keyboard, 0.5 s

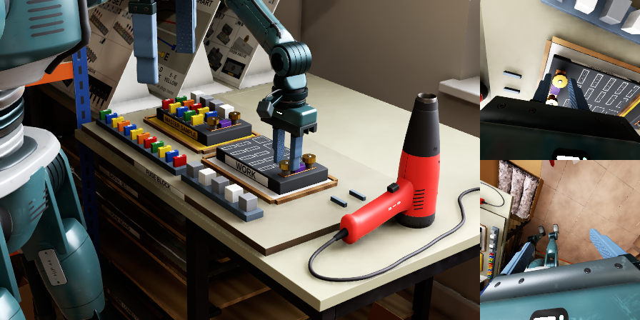R -76 242 844, 0 100 0, -26 0 -96, 110. L 99 631 1459, -1 100 1, -65 -1 76, 34. Base. Camera 1491, 0 40 92, 100 -1 0

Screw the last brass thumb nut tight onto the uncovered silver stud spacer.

L> i1 q59
